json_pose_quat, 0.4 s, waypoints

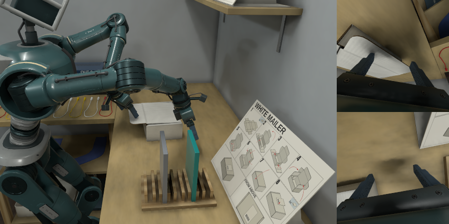R 601 -105 92, 34 0 -94, -2 -100 0, 100. L 357 94 103, 39 34 -86, -57 82 6, 90. Base. Camera 294 -1061 664, 19 88 -44, 98 -20 2
{"right": {"position": [0.601, -0.105, 0.092], "rotation": [0.000, -0.985, 0.013, -0.174], "gripper": 0.100}, "left": {"position": [0.357, 0.094, 0.103], "rotation": [0.246, -0.281, 0.921, 0.107], "gripper": 0.090}, "base": [0.000, 0.000, 0.000]}

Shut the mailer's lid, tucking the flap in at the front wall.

{"right": {"position": [0.604, -0.105, 0.090], "rotation": [-0.001, -0.984, 0.012, -0.176]}, "left": {"position": [0.356, 0.095, 0.101], "rotation": [0.250, -0.291, 0.918, 0.104]}}
